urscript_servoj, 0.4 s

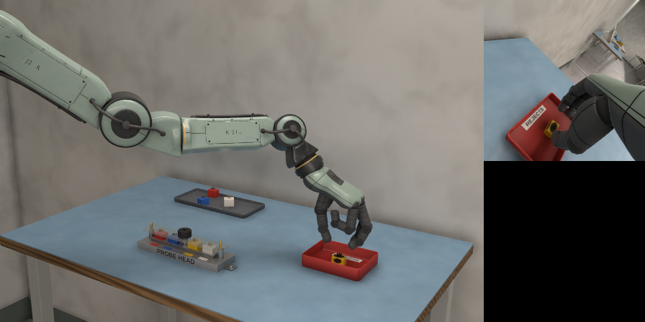R joints 61 47 42 -23 -60 42, 407 -703 71, 0 0 -100, -10 -99 0, 39, tips 20 27 148, 31 85 150, 8 86 150, -13 50 76. Torso joints 681. Camera -851 -826 592, 93 26 -27, 27 -96 0
servoj([1.0651, 0.8124, 0.7405, -0.4091, -1.0392, 0.7264])
rq_move(168)
set_thumb([0.020, 0.027, 0.148])
set_index([0.031, 0.085, 0.150])
set_middle([0.008, 0.086, 0.150])
set_ring([-0.013, 0.050, 0.076])
set_torso([0.681])

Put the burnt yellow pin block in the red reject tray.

servoj([1.0655, 0.7079, 1.1059, -0.3648, -1.2841, 0.6170])
set_thumb([0.020, 0.028, 0.149])
set_middle([0.008, 0.085, 0.150])
set_ring([-0.013, 0.048, 0.079])
